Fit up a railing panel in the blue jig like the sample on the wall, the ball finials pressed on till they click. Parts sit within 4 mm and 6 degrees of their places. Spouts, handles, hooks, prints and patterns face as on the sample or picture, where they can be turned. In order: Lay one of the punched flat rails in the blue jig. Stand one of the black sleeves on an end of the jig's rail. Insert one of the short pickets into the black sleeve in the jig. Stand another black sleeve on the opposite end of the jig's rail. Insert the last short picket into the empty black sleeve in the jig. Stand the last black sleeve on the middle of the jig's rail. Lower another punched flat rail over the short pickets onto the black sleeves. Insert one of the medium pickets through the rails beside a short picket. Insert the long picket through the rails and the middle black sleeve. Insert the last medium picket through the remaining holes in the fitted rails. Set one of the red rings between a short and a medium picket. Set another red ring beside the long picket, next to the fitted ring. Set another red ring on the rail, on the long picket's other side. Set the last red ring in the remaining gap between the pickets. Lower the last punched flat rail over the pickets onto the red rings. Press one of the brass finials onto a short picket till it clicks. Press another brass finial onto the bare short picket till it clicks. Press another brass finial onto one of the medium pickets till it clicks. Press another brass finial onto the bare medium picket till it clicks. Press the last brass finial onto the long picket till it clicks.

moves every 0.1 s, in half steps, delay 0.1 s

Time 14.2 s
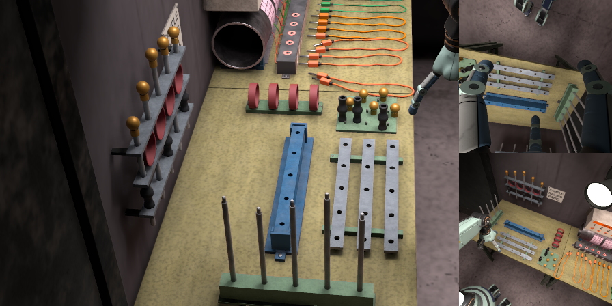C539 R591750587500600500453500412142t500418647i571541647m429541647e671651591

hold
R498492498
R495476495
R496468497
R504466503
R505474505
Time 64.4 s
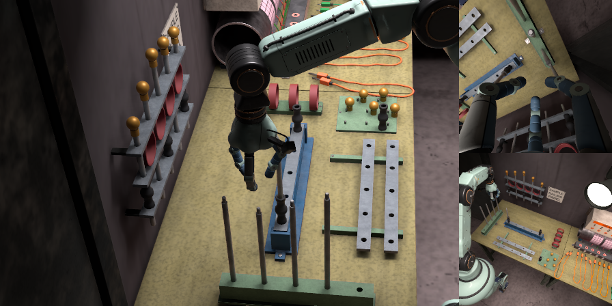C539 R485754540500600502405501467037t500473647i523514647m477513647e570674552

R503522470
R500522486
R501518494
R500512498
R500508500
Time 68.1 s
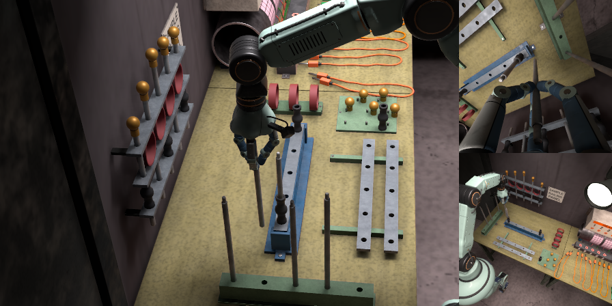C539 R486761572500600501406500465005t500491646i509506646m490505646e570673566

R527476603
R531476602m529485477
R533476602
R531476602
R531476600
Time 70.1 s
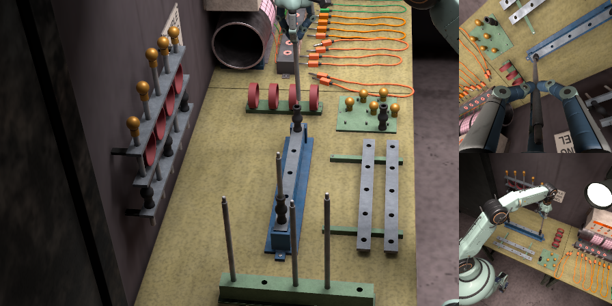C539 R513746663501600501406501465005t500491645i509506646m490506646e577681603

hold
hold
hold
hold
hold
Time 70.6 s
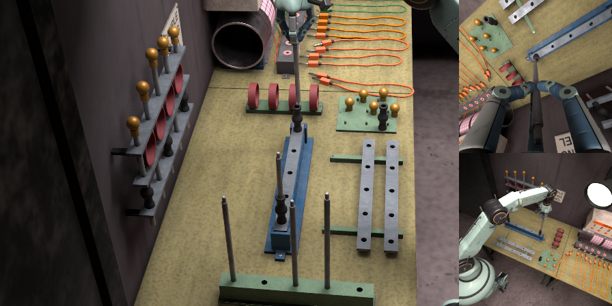C539 R513746663501600501406501465005t500491645i509506646m490506646e577681603

hold
hold
R494506497
R490514497
R492516497
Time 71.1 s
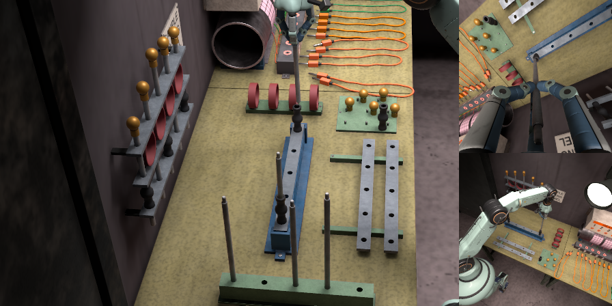C539 R513747663501600501406501465005t500491645i509506646m490506646e576682603

R498512500t500521487i471484476
R500512500
R500512500
hold
hold
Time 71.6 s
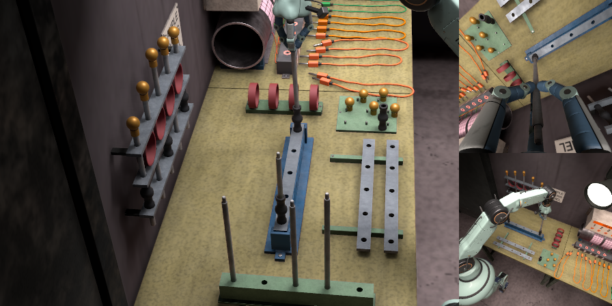C539 R512751662501600501406501465005t500491645i509506646m490506646e576682603

hold
R504514501
R506532501500500502500
R508550501499500504500
R508558501499500506500
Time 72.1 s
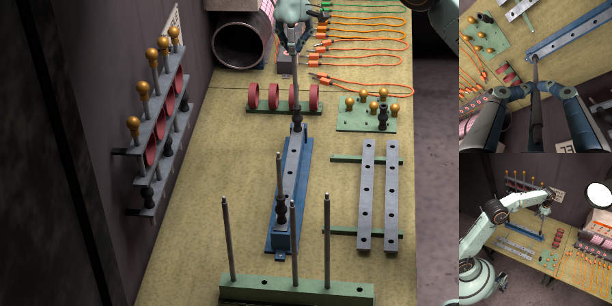C539 R513756663500600501406500465005t500491645i509506646m490506646e576682603

R506556501
R504544501500500502500
R502534500
R502524500
R500518500
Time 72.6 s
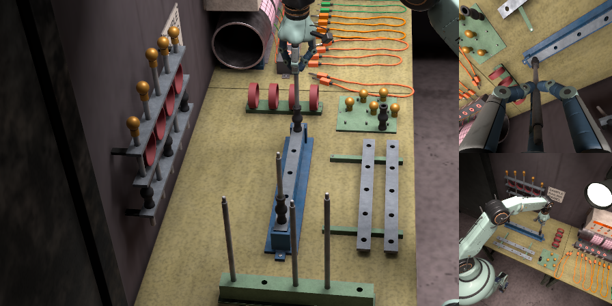C539 R514769663497600500406498465005t500491645i509506646m490506646e576683604

R500514500
R500508498
hold
R500498500
hold
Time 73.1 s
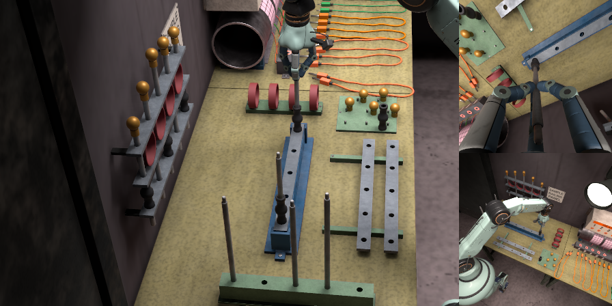C539 R514772663497600500406497465005t500491645i509506646m490506646e576684604

R500500500
R500514500
R500530500
R498540500
R498540500
R500532500
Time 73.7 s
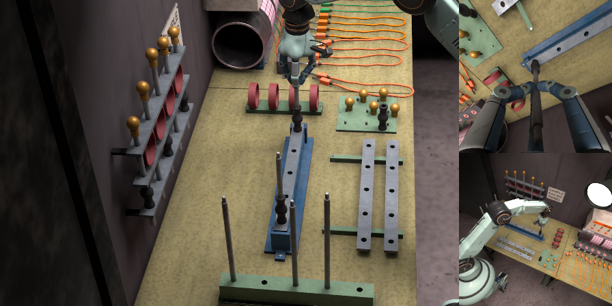C539 R514780663497600500406498465005t500491645i509506646m490506646e574686606

R500520498t499520487i470484475m531486476
R500508498
hold
R500498500500500498500
hold
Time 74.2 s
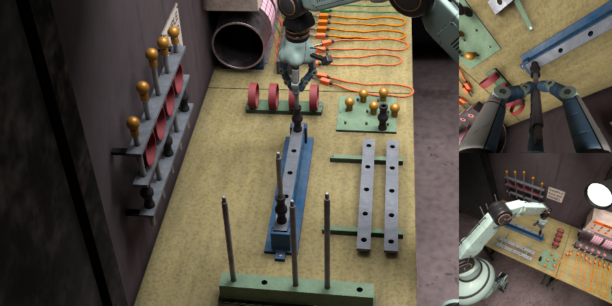C539 R514783663498600500406498465005t500491645i509506646m490506646e573687606

hold
R500502500t500515491i476487482m524489483
Rt500505497i491495495m509496495
Rt500499500i501500500m499500500
Rt500497500i502502500m498502500
Rt500496500i504502500m496503500
Rt500487500i511506500m490506500
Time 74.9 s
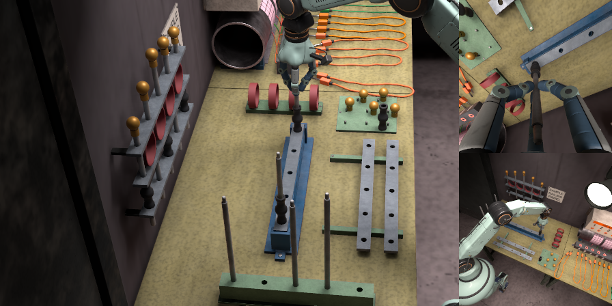C539 R514783663498600500406498465010t500488646i512507647m488507646e573687606

Ri510505500
Rt500493501i506503500m494503500
R500492500t500493501i507503500m494504500
R500476500i505503500m495503500
R500454500
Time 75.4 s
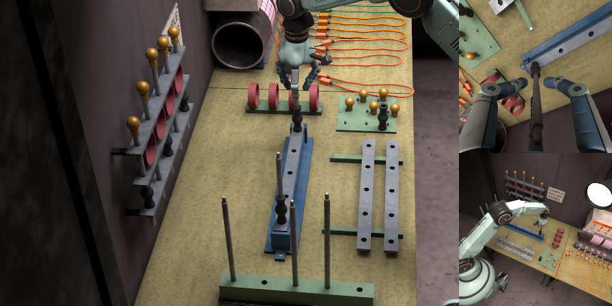C539 R514782663498600500406498465036t500474647i523513647m477513646e574687606

R502432500t500498500
R502414500
R504406501
R521426505500506500500
R558478515500514500500
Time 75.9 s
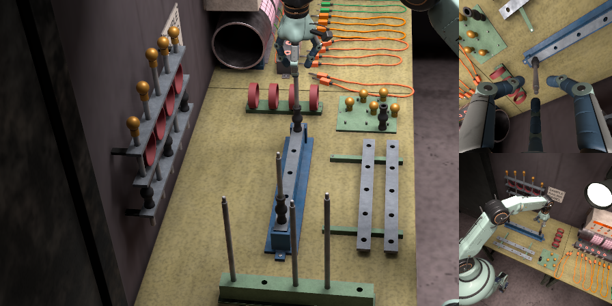C539 R514762663498600501406498465043t500471647i525515647m475515646e578680603

R584520523498518500500
R589538524498520498500
R590544522500522498500
R586548519500520498500
R584552521500520498500
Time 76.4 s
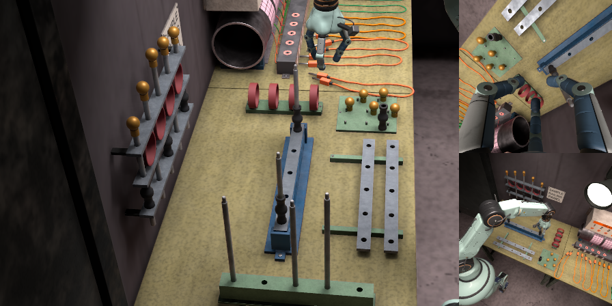C539 R539770669498600500401498485043t500471647i525515647m475515646e588674604

R580558520500520498500
R578564520500520498500
R574568519500522498500
R570570517500522498500
R566570516498520498500
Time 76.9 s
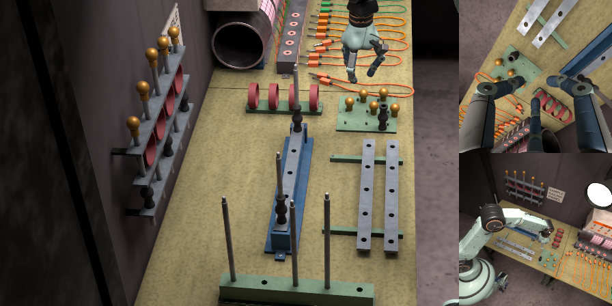C539 R558785673499600500400499502043t500471647i525515647m475515646e593675610

R560566515498518498500
R549556513500514498500
R535548509502510498500
R522542503502506500500
R512534502
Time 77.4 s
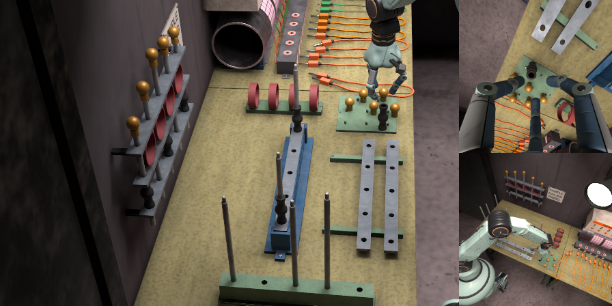C539 R572801677501600500401501516043t500471647i525515647m475515646e595680617

R504522503
R500514500
R500508500
R500504500
R500502500
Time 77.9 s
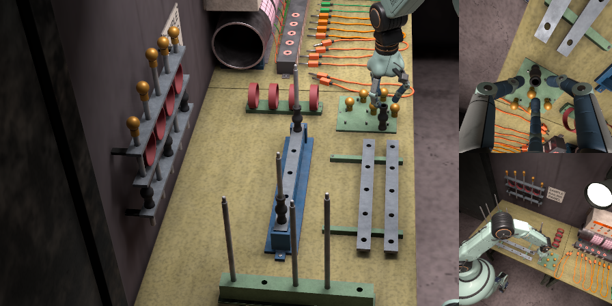C539 R573806677500600500401500516043t500471647i525515647m475515646e594682619

hold
hold
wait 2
R500516500t500506500i496497500m504498500
R500532498498502500500
R500540498t500506500i495497500m504497500
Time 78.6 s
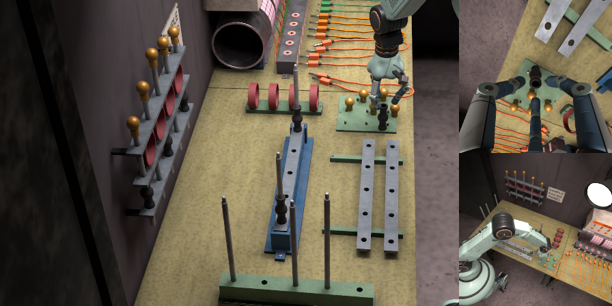C539 R573811677500600500401500517034t500476647i522513647m478513646e594684620

R500536500t500506500i495497500m504497500
R502526500t500506500i495498500m504497500
R502512502t500506500i495497500m504498500
R500506500t500506500i495497500m504498500
Rt500500499i495497500m504498500
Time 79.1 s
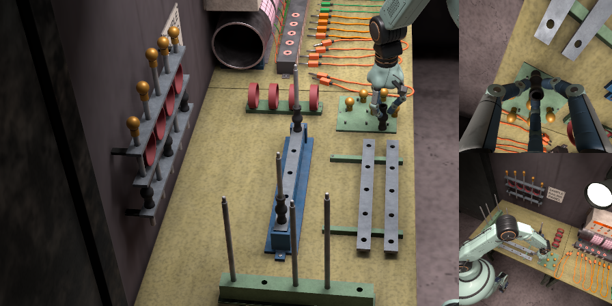C539 R573815677500600500401500517021t500484647i516510647m483510647e592687623

Rt500499499i500500499m504498500
Rt500505498i496497497m504498498
Rt500510497i492495496m507496496
Rt500511496i489494495m508496495
R500498500t500508497i491495496m507496497
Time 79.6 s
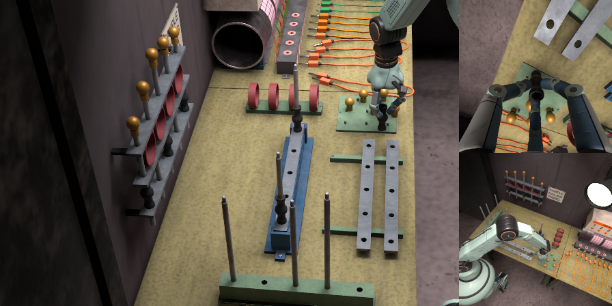C539 R573815677500600500401500517019t500485647i516510647m484509646e592687623

R500482500i491494496m507496497
R500462500
R498438500m508495496
R493424493i490493495
R466440471t500508496i489492494m510494495
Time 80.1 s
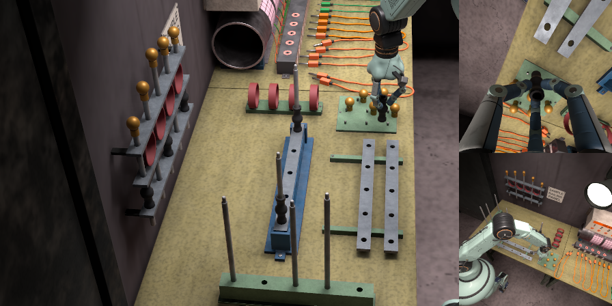C539 R571802675500600500401500517019t500485647i516510647m484509646e595680617

R437468446t500509496i488491494
R423486434
R421490433m510494495
R421490431500500500500
R421490431
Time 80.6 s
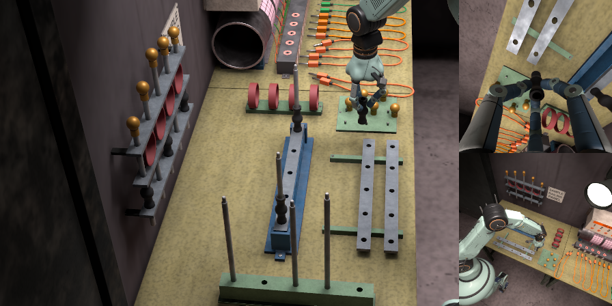C539 R551798658501600500401501517018t500485647i516509647m484509646e587676606

R423490434
R423490434
R423490436
R423490434
R423492434
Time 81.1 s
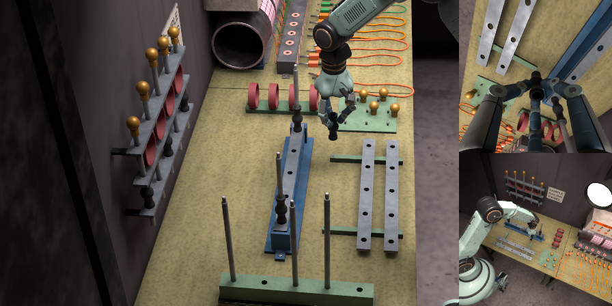C539 R531796641501600501401501517018t500485647i516509647m484509646e579675596

R423492436
R423492434
R427490436
R437494446
R446500453
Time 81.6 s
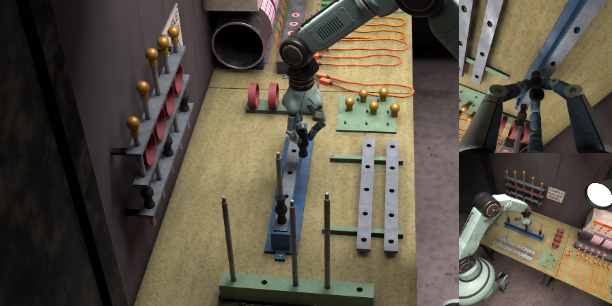C539 R510794623501600501402501517018t500485647i516509647m484509646e571678588

R462512468
R479520481
R491520493
R496518497
R500510500
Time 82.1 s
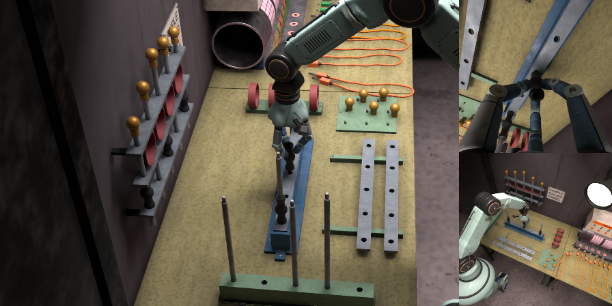C539 R506799619501600500401500517018t500485647i516509647m484509646e567682587

R500504500
hold
R500500500
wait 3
R502502500498500500500i489491493m511495495
R502506500496500501500
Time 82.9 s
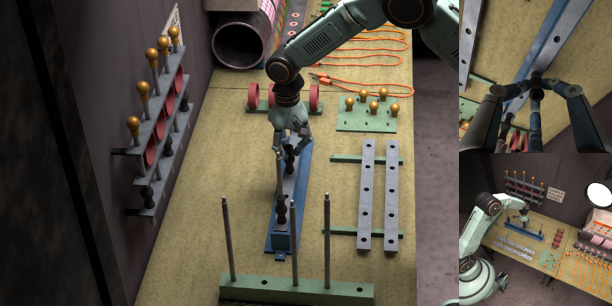C539 R506799619500600500401501517018t500485647i516509647m484509646e566683588

R502508502496500501500
R502506500
hold
hold
R500500500
hold
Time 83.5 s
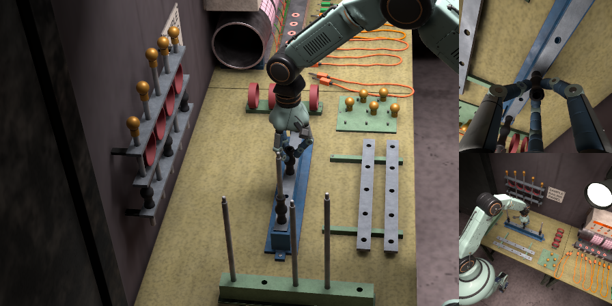C539 R506801619500600498401500517018t500485647i516509647m485510646e566683588

Rt500507497i491494495m507496496
R500502500t500502499i497498499m502498499
Rt500499500i501500500m499501500
Rt500497500i503501500m497502500
Rt500495500i504502500m496502500
Rt500486499i510506499m490506500
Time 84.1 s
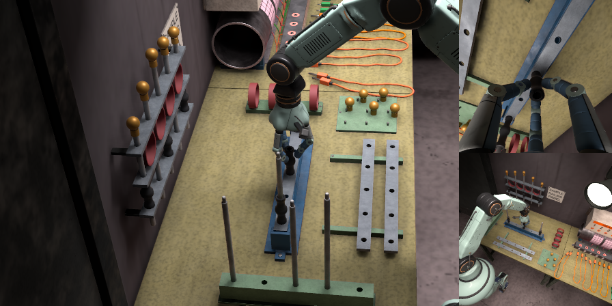C539 R506801619500600498401500517025t500481647i519510647m482511646e566683589

Rt500489500i507505500m493504501
Ri504503500m495502500
R500496500t500495500i504503500m495502500
R500480500t500492500i506504500m493503500
R504464501m494503500
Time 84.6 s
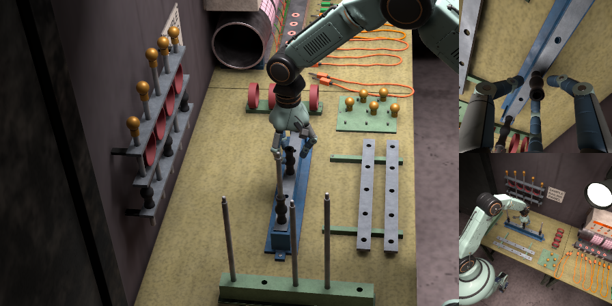C539 R506799619500600498401500517049t500467647i528516647m472516647e567683588

R521452495
R546454491t500499500
R575478487i501500500
R595506484
R602528483502500498500
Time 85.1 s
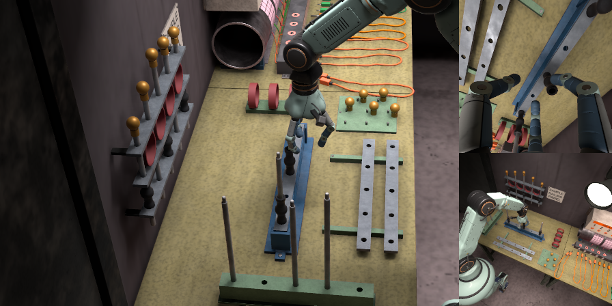C539 R521792616499600498401500517057t500463647i532518647m468518647e578671585

R598542483
R590556483
R581564486
R571564489502498498500
R556558490
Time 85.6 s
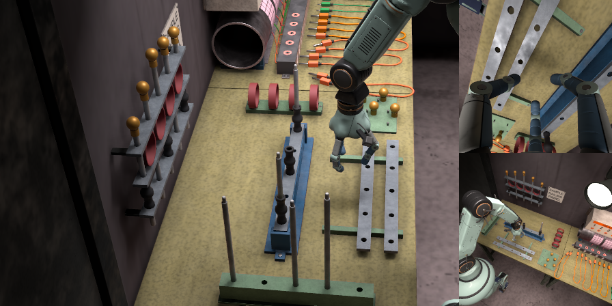C539 R546809612500600500401500516057t500463647i532518647m468518647e581669586

R540550492
R521540495
R510532500
R504522501
R500512500
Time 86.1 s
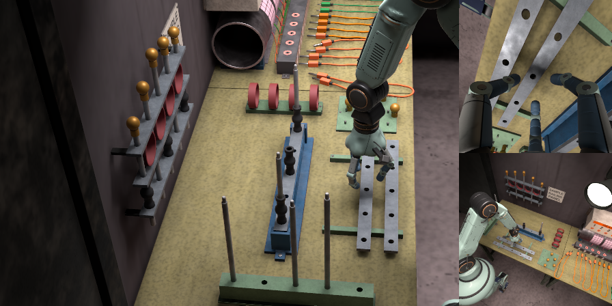C539 R551818611500600500401500516057t500463647i532518647m468518647e577674590

R498508500
hold
R500500500
hold
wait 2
R500514500
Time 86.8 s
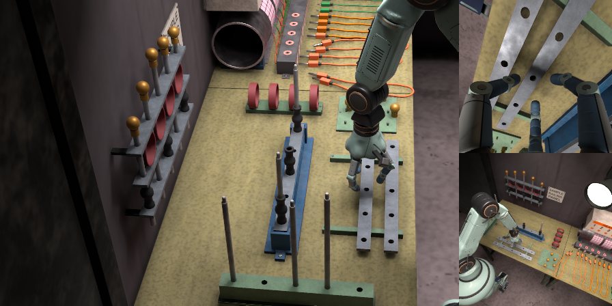C539 R551818611500600500401500516057t500463647i532518647m468518647e576675590

R500528500
R500534500
R500534500
R500526500
R500514500
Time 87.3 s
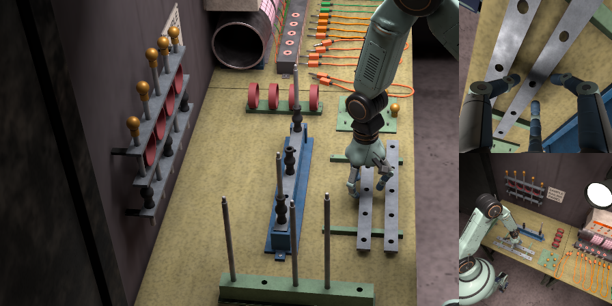C539 R551826611501600500401501516057t500463647i532518647m468518647e571681593

R500506498
hold
hold
hold
Rt500505502i494497500m506497500
Rt500507501
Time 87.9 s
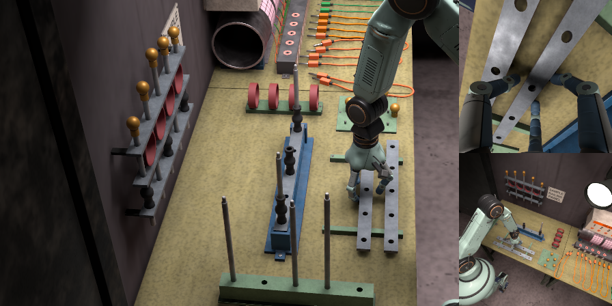C539 R551827611500600500401500516055t500464647i531518647m469518647e571681593

Rt500514497i494497500m506497500
Rt500515496i494496500m506496500
Rt500514496i494496500
Rt500514495i494495499m505495499
Rt500514495i493493498m506493499
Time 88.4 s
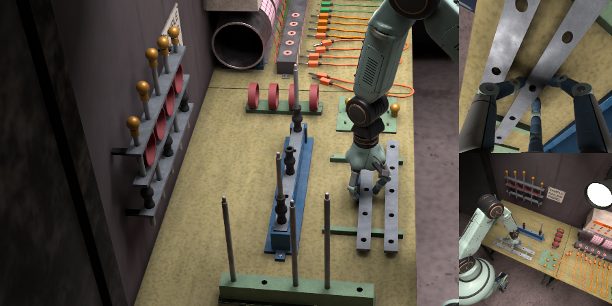C539 R551827611500600500401500516042t500474647i526517648m474517648e571681593

Ri493490497m506491498
Ri493489497m507489497
Ri494488497m506488497
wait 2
R502482500
R500460500
R494432501500502500500
R483404504
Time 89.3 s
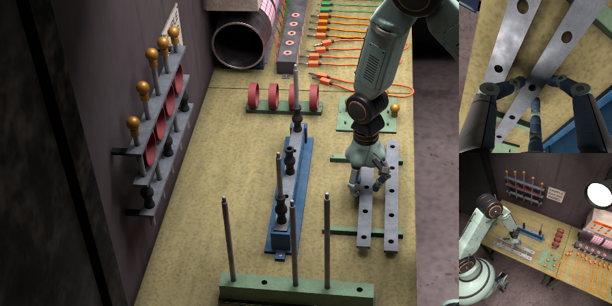C539 R551822611500600500401500516041t500473647i525515648m474515648e575675590

R469396505
R452398509
R444406510
R438406511
R438408511
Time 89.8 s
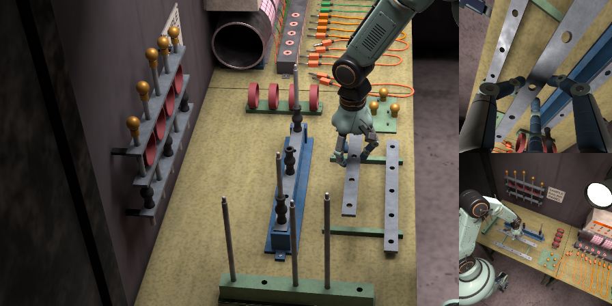C539 R538793613500600500401500517041t500473647i525515648m474515648e586665581

R438408511
R440408511
R440408511
R440408511
R438412511
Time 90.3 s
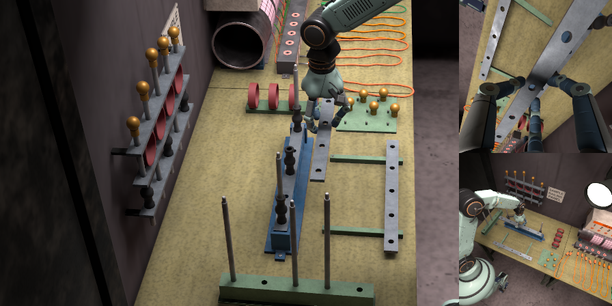C539 R522771616500600500401500517041t500473647i525515648m474515648e587664579

R438428511
R440450511
R446470510
R458486508
R475500504
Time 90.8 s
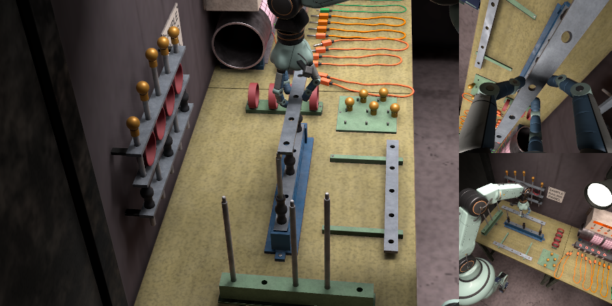C539 R505758619501600500401501517041t500473647i525515648m474515648e580669581

R488508500
R496510499
R500504500
hold
hold
